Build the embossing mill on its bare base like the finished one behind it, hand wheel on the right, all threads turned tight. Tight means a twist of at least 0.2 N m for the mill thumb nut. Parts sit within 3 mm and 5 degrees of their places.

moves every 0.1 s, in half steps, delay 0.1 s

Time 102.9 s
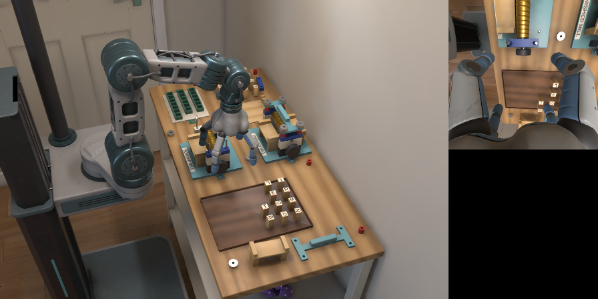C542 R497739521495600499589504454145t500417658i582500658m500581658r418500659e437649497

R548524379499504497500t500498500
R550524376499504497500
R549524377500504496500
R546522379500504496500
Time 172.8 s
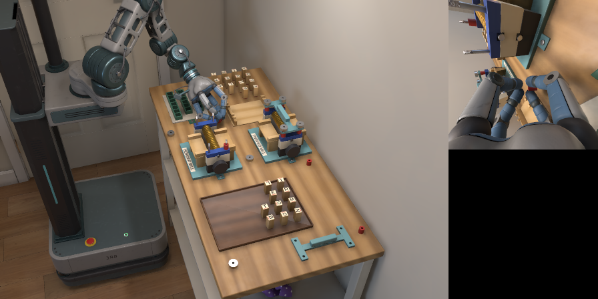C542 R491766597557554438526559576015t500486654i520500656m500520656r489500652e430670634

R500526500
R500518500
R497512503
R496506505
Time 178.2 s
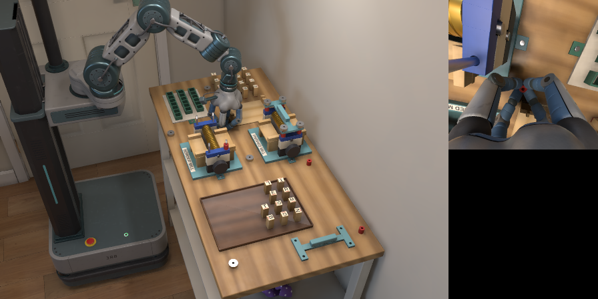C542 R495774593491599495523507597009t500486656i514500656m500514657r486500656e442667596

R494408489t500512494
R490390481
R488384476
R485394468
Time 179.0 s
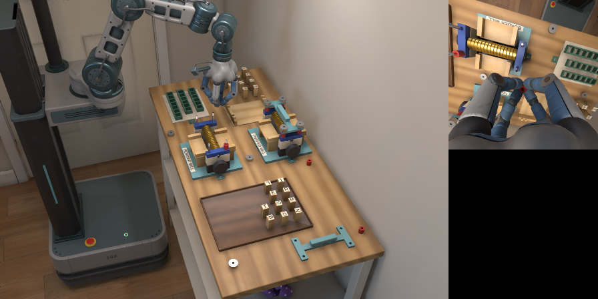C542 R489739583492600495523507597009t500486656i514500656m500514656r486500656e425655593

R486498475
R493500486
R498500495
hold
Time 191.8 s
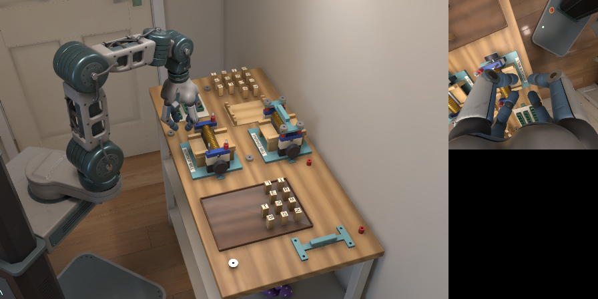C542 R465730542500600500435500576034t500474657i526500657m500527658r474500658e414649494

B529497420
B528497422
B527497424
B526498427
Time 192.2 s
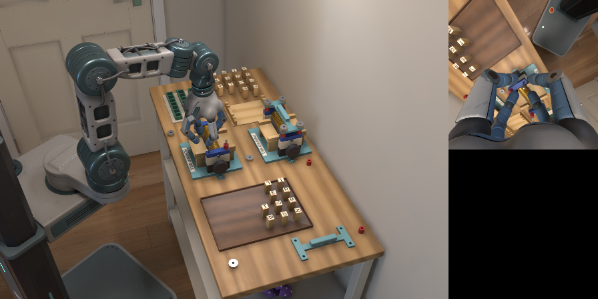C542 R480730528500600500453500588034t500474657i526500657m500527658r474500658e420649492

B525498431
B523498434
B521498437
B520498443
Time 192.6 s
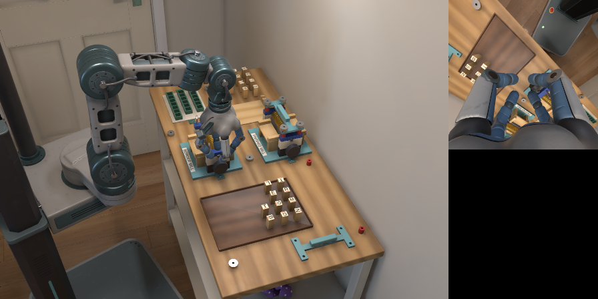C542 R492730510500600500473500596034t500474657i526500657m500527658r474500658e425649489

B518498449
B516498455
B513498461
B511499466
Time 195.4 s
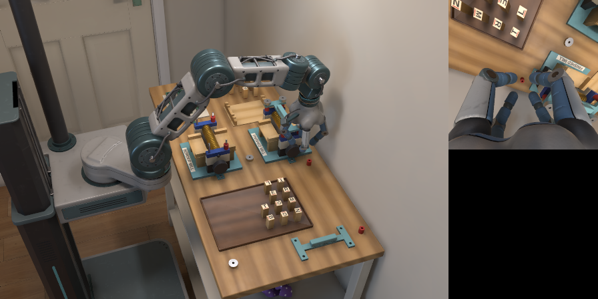C542 R557745540501600506507494600040t500471657i529500657m500529658r470500658e489668515

R517528516501502496500
R509520506
R504508501
hold
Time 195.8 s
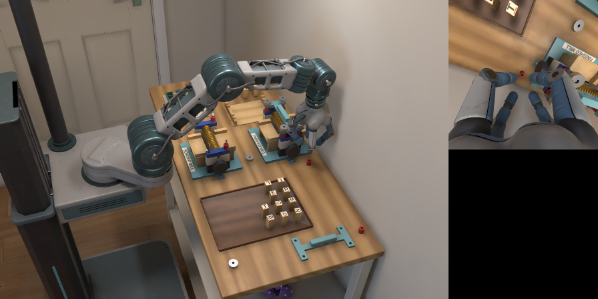C542 R562751545502600507508493599040t500471657i529500657m500529658r470500658e493673518

R500500500
hold
hold
hold
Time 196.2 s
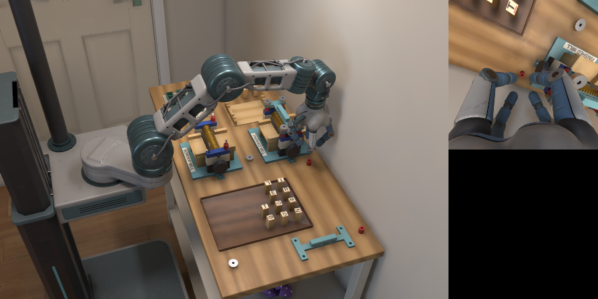C542 R562752545502600507508493599040t500471657i529500657m500529658r470500658e493673518

hold
R500512500
R498526499
R498534499
R499534497
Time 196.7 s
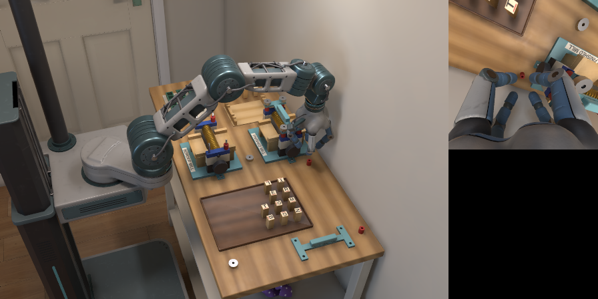C542 R562755545502600507508493599040t500471657i529500657m500529658r470500658e494673518

R499534497
R500534500
R499534502
R499534502
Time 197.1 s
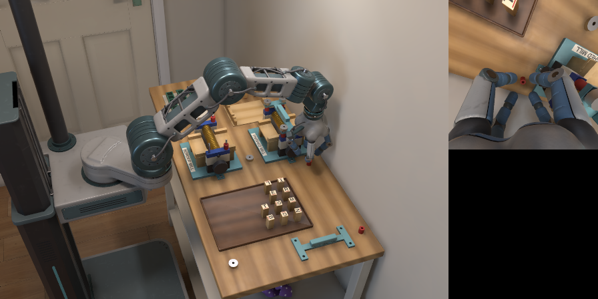C542 R562762545502600507508493599040t500471657i529500657m500529658r470500658e495675518

R500534500
R500534500
R500534500
R500532500
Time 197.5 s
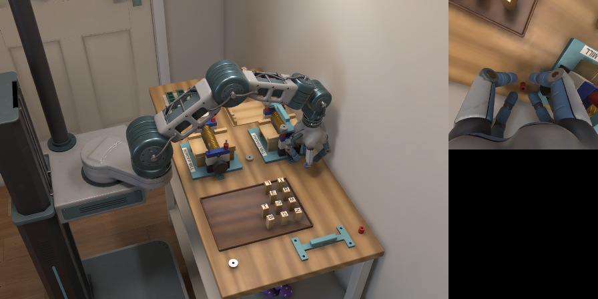C542 R562769545502600507508493599040t500471657i529500657m500529658r470500658e496678519

R500528500
R500522500
R500510500
hold
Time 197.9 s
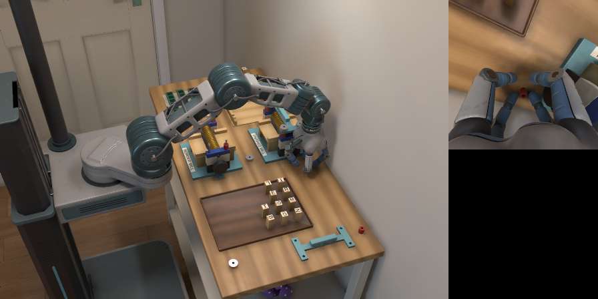C542 R562775545502600507508493599040t500471657i529500657m500529658r470500658e498680519

hold
Rt500506500i494500500m500493500r506500500
Rt500512500i488500500m500487500r513500500
Rt500512500i488500500m500487500r513500500
Rt500502499i497500498m500496498r503500498
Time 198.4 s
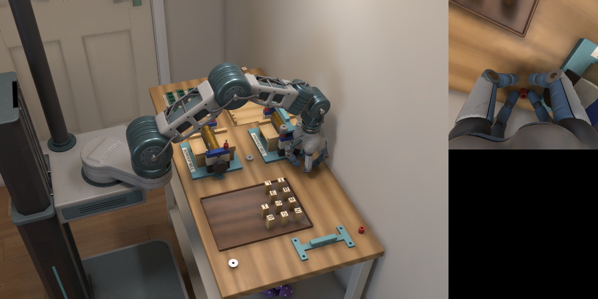C542 R562775545502600507508493599033t500474658i526500658m500526658r473500658e498680519

Rt500500498i497500497m500494496r506500496
Rt500502497i494500495m500489493r510500493
Rt500504497i493500496r511500494
Rr510500495
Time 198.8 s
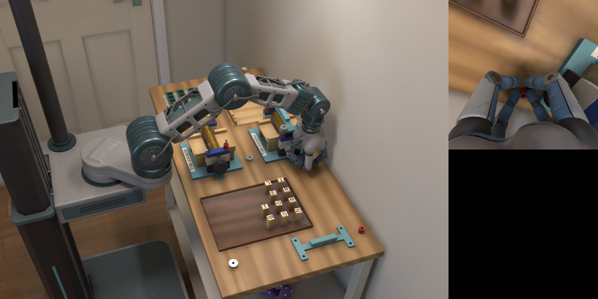C542 R562775545502600507508493599020t500481656i517500655m500521657r479500657e498680519

Rm500489495
Ri499500500
hold
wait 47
R500474500
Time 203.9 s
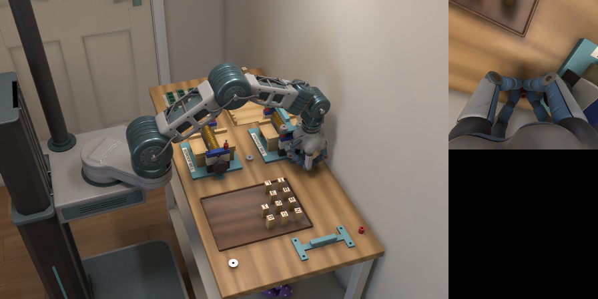C542 R562775545502600507508493599018t500484654i512500653m500521657r480500656e498680519

R500442500
R500406500
R497386501
R483374506e470462490
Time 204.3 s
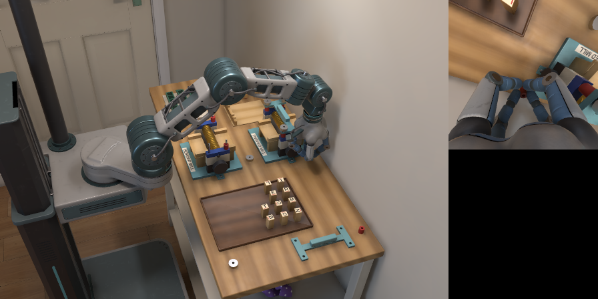C542 R562761545503600507508493599018t500484654i512500653m500521657r480500656e495676519

R462378509e458456487
R427406516
R398440524501500503500
R379472529
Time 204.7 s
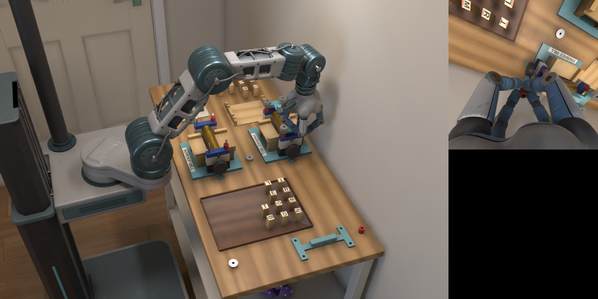C542 R551739548503600507508493599018t500484654i512500653m500521657r480500656e486666516

R371490530
R368500533
R368502533
R367502531
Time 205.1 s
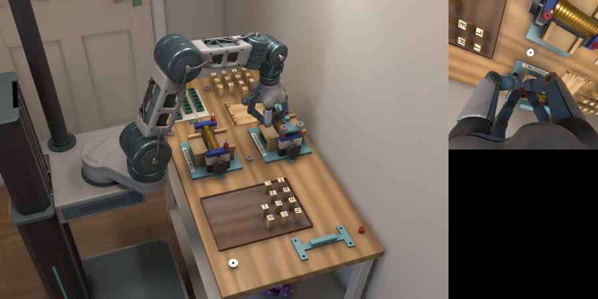C542 R525737555503600507508492599018t500484654i512500653m500521657r480500656e467655513

R367502531
R366502533500500504500
R368502533
R371500532
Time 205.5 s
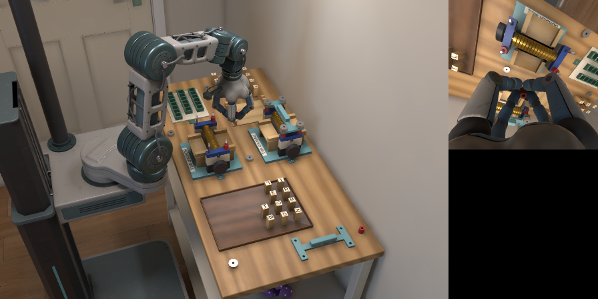C542 R498737562502600508508492599018t500484654i512500653m500521657r480500656e451650508

R378500531501500503500
R397502526
R422502518
R447502513501498503500
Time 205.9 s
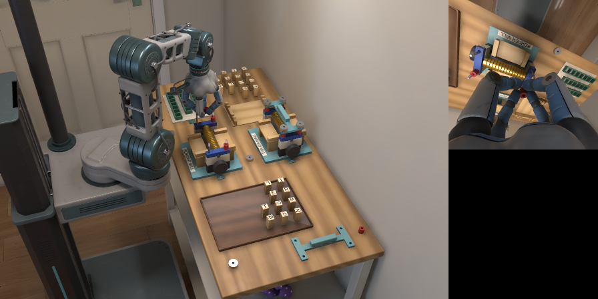C542 R475737568502600508508492599018t500484654i512500653m500521657r480500656e443649502

R467500508
R483500504
hold
hold
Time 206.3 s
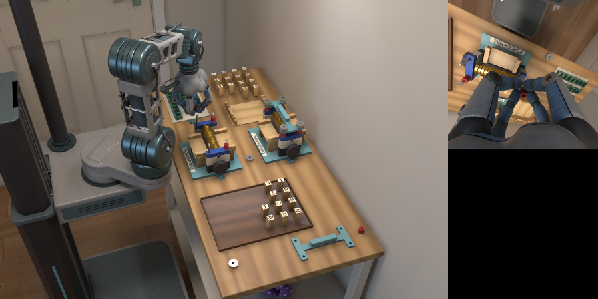C542 R469737569501600509508491599018t500484654i512500653m500521657r480500656e443649500

hold
hold
hold
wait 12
R499514504
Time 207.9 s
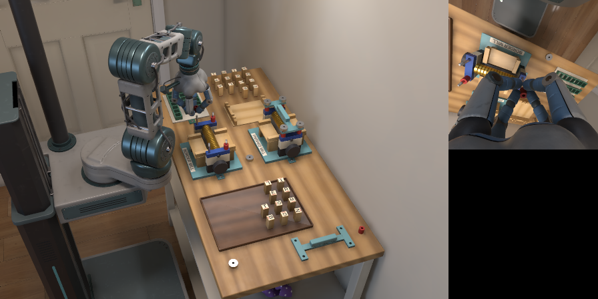C542 R469737569501600509508491599018t500484654i512500653m500521657r480500656e443649500

R500528504
R500528504
R499522502502500501500
R498520499
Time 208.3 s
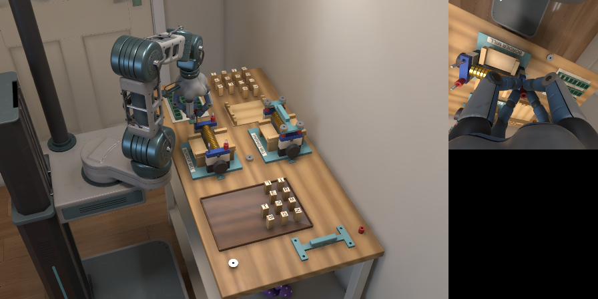C542 R469742570501600509508491599018t500484654i512500653m500521657r480500656e444649503

R501524498
R500532500
R500538500r508500496
R500532500t500496502i504500502m500494497r504500498
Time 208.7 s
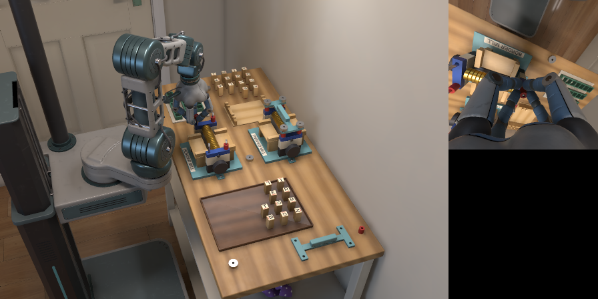C542 R469748570501600509508491599018t500484654i512500653m500521657r480500656e444649504

R500520500t500490503i512500504m500503499r496500500
Rt500487503i517500504m500509500r490500501
Rt500490502i514500503m500509500r490500501
Rm500507501
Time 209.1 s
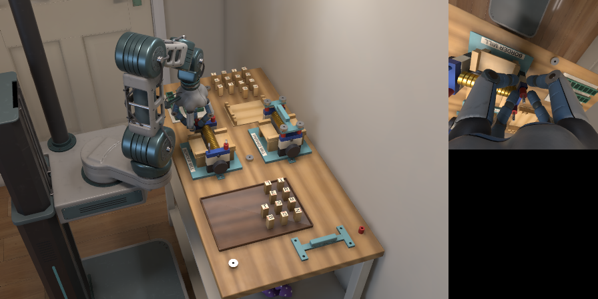C542 R469751570501600509508491599034t500473657i525500656m500526657r474500656e445649507

Rm500503501r497500501
hold
hold
R500474500
R504448495500502500500m500498499r501500499
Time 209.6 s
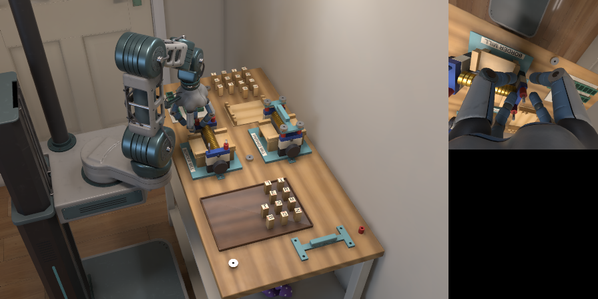C542 R469751570501600509508491599042t500470657i530500657m500531658r469500658e445649507

R529436477501514496500t500503499i495500499m500493498r506500498
R561442455504528491500t500499500i501500500m500499500r501500500
R585460437505540487500t500503499i496500499m500496499r504500499
R601480426508546486500t500500501i501500501m500502501r499500501
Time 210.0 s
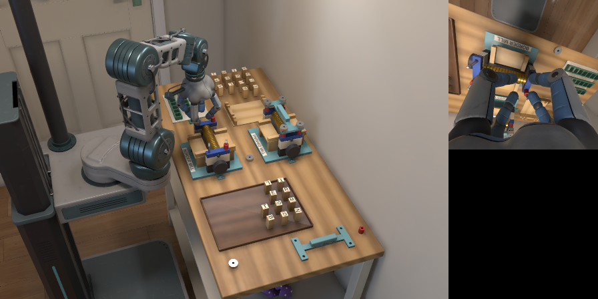C542 R477739564506599511520488597038t500471657i528500657m500528657r472500657e442649499

R605494421510550487500
R607496420512550486500
R607500422515548484500m500501500
R607508422519546486500
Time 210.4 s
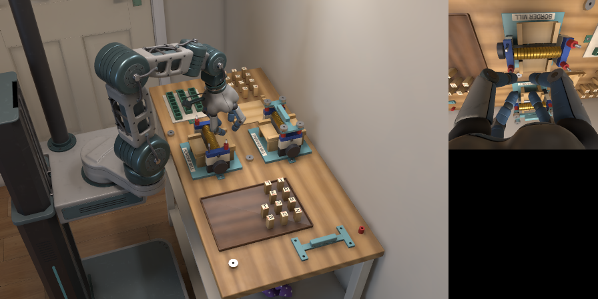C542 R496737549518597514547479586038t500471658i529500658m500529658r472500657e436649493

R604520423522544489500e517500496
R604528423525542491500
R604532423529542492500
R606534424530542490500
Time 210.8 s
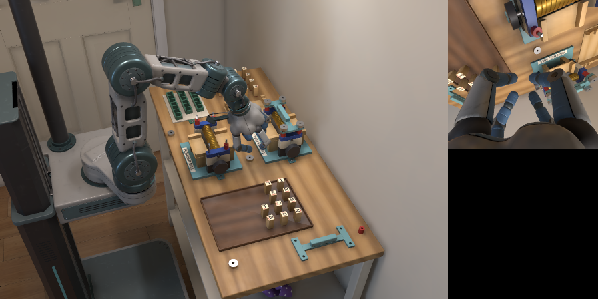C542 R521741531532592521571462559039t500471658i529500658m500529657r472500657e439649492

R604534423530542490500
R602534422530540490500
R604534423530540490500
R605536426530540490500
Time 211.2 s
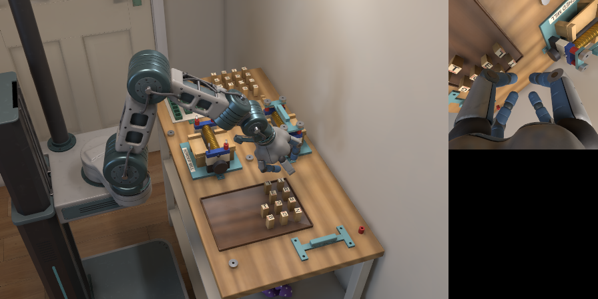C542 R542747515544585528581449527039t500471658i529500658m500529657r472500657e452652489

R605534426530542490500
R603534425530542490500
R603534427529542492500e570560459
R604534428529540492500e568564460
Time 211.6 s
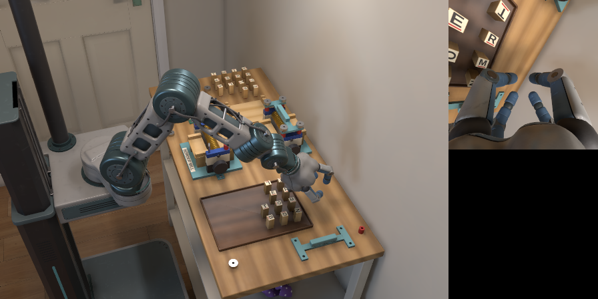C542 R564754498558576530581442492039t500471658i529500658m500529657r472500657e468660482

R602534429530540490500
R598534434530540490500
R584530445525534493500
R566522458517526494500
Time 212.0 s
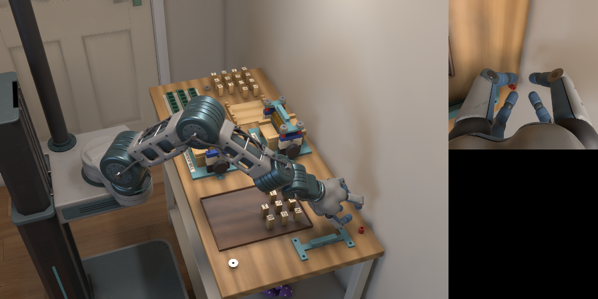C542 R584761483569567526571443459039t500471658i529500658m500529657r472500657e481673474

R546514471513518494500
R530510484508512497500
R516506493
R506502500501502498500
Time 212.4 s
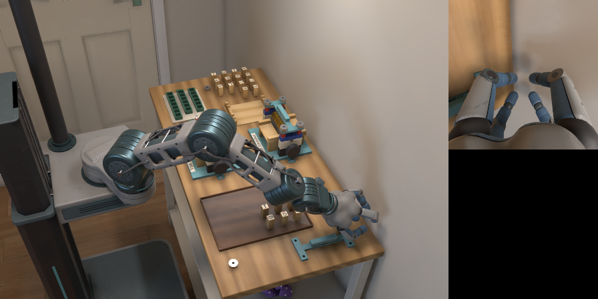C542 R593763477574563523564445446039t500471658i529500658m500529657r472500657e487681471

hold
hold
hold
hold
hold
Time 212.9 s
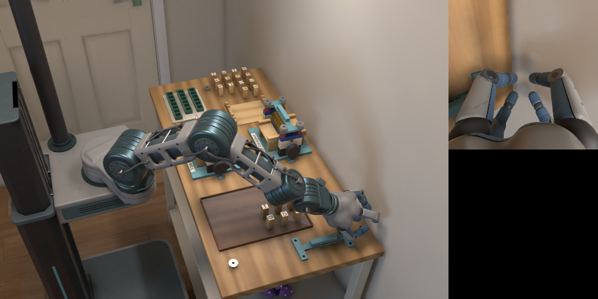C542 R593763477574563523563445446039t500471658i529500658m500529657r472500657e488681472

R504516501
R509532506
R509538506
R507530505i501500500
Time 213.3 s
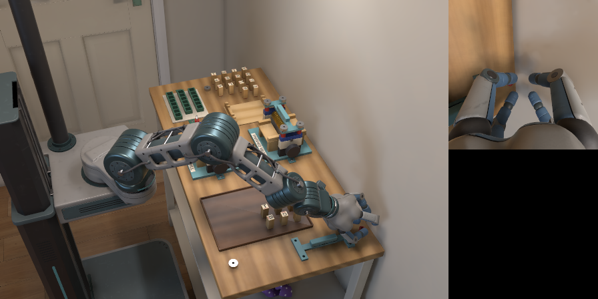C542 R594767477574563523564445446038t500471658i527500657m500528657r472500657e489684472

R505524504
R505518504i503500501m500502501
hold
Ri504500501m500503502
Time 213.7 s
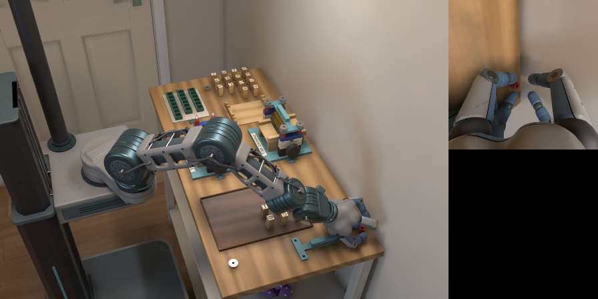C542 R594772477574563523563445446037t500471658i527500657m500527656r472500657e491687471

hold
Ri505500502m500504502
hold
Ri505500502m500505502
Ri506500502
Rm500506502
Ri507500502
hold
Rm500507502
R502500505i507500502
R499500504501500496500i508500502m500507502
R497500501503500493500m500507502
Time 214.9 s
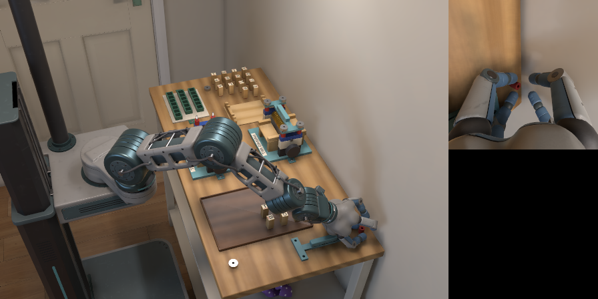C542 R594772477575563523563445446038t500471658i529500657m500528657r472500657e491687471

R497498501504500489500i506500502
R499498502505500487500
R501498503505500487500m500503501r499500500
R501500503504500491500t500499499i502500501
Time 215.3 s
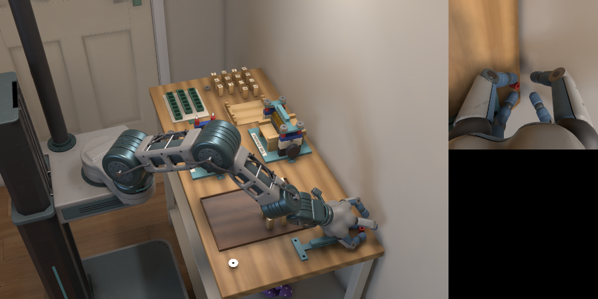C542 R593771477579556524559441444042t500471658i532500658m500533658r472500657e490687469

Ri501500501m500501500
Rm500499500
Ri500500501
Rt500499501i499500500m500498500
Rt500501500i494500498m500494498r503500499
R503502499500500500500t500504499i489500496m500489496r508500497
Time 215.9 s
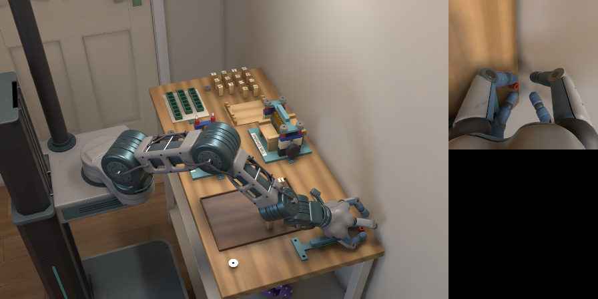C542 R593771477581553525557440443042t500471657i531500659m500532658r471500657e490688469

R501502498t500505498i490500496m500490496r508500497
Rt500502499i496500498m500496498r503500499
Rt500494502i509500502m500508502r491500503
R497496501r490500503
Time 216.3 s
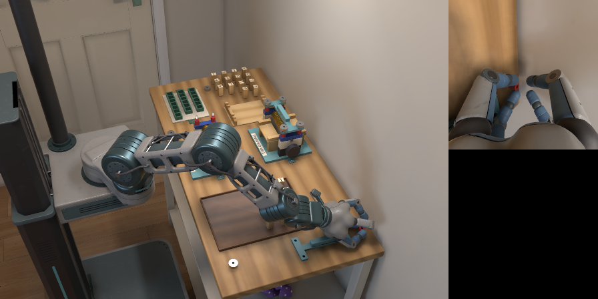C542 R593771477581553525557440443028t500475656i522500655m500522655r478500655e490689468

R496494500m500508502
Rt500496501
Rt500499500r499500500
hold
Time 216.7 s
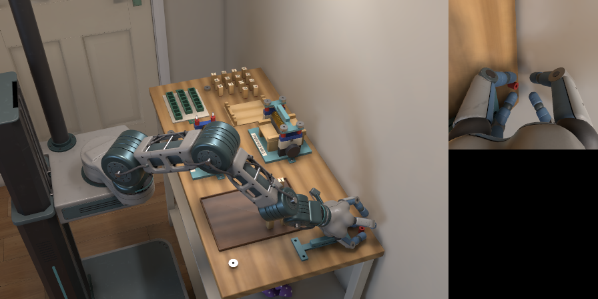C542 R593770477581553525557440443043t500468658i531500657m500531657r469500658e489688469

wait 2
Rt500502499i497500499m500498499r503500499
Rt500506498i493500498m500493498r507500498
Rt500501500i499500500m500499500r501500500
Rt500503499i496500499m500496499r504500499
Rt500501501i500500501m500499501r500500501
Rt500501500i498500500m500498500r502500500
Rt500501501i500500501m500500501r500500501
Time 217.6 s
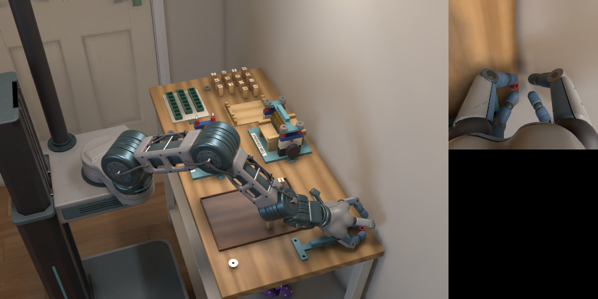C542 R593771477581553525557440443035t500473657i526500657m500527657r474500657e489688468

Rt500502499i496500499m500497499r504500499
Rt500499500i501500500m500501500r499500500
R500502500t500500501m500501501
R502504501t500500501i502500501r498500501
R504504501
R504504501t500506499i496500500m500495500r504500500
R502506501t500506500i495500500
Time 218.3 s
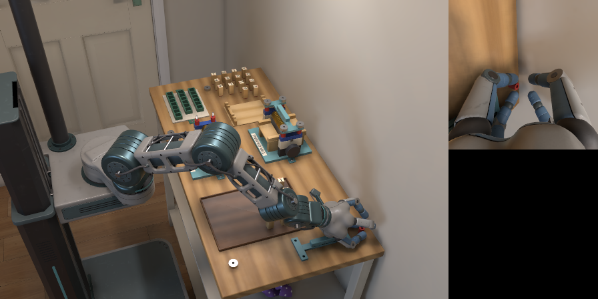C542 R593771477581553525557440443035t500473658i527500657m500527658r473500657e490688469

R502506501t500505500i495500500m500495500r505500500
Rt500504500i495500500m500495500r504500500
R503504503i495500500m500495500r504500501
Rt500502499i498500499m500497499r502500499
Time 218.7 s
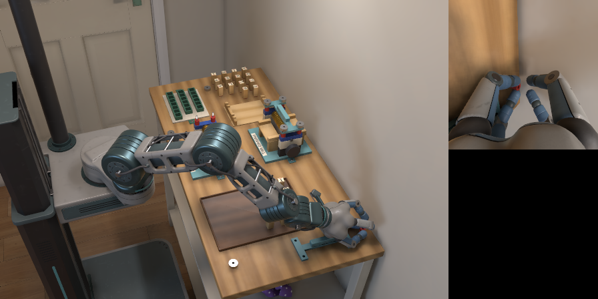C542 R593772477581553525557440443023t500479658i522500657m500521658r479500657e490689469

Rt500504498i495500497m500494497r506500497
Rt500507496i491500495m500491495r510500494
Rm500492495
Rt500507497i494500497m500494497r510500496
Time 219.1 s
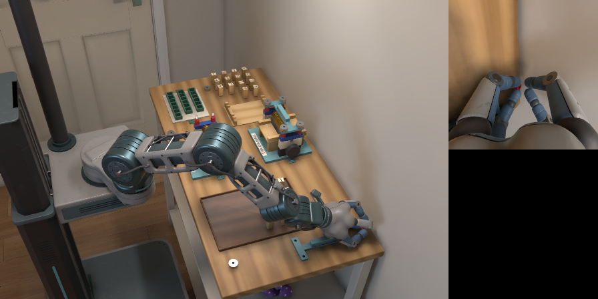C542 R594772477581553525557440443014t500481657i515500655m500515655r481500656e490689469

Rr509500496
hold
R494500498
R488500497
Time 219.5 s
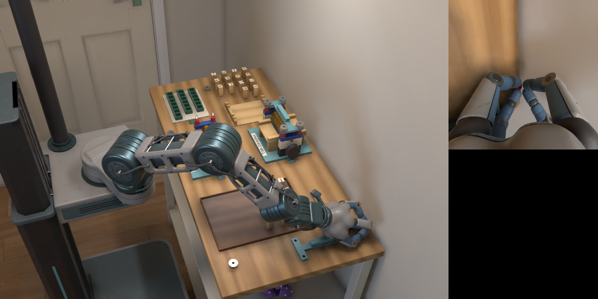C542 R594772477581553525557440444010t500482656i512500653m500511653r482500656e490689469

R485500494
R489500496
hold
Rt500505498i499500500m500499500r507500497
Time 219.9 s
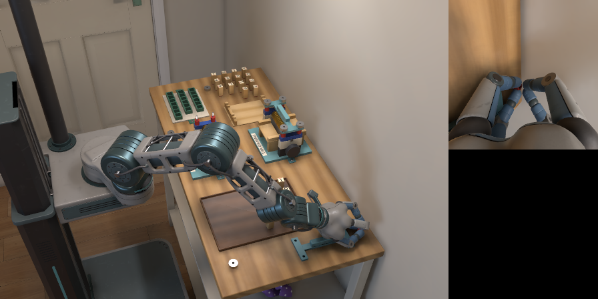C542 R591772477581553525557440444010t500482656i512500653m500511653r482500656e489688468

Rt500503500i503500502m500503502r504500499
Rt500503499i502500501m500502501r505500498
Rt500505498i499500500m500500499r507500497
Rt500504498i499500500m500500499r506500497
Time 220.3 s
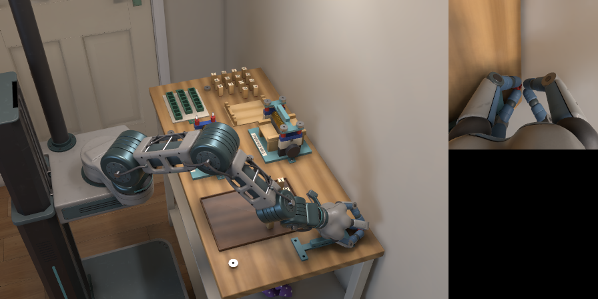C542 R591772477581553525557440443012t500482657i514500654m500513654r481500657e489688468

Rt500505497i499500499m500499499r507500496
Ri498500499m500498499r508500496
Rt500506497i497500498m500497499r509500496
R497498507499500504500i497500498
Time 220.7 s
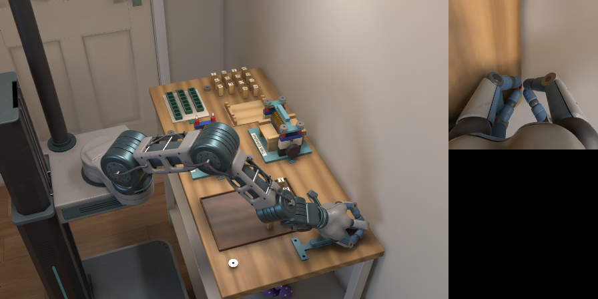C542 R591772477581553525557440443011t500482657i513500654m500512653r482500656e489688468

R493492523496500511500m500497499r509500496
R487488538494500515500
R481488546495500513500i499500500m500499500r508500496
R474494550497500512500t500503499i502500501m500503501r504500498
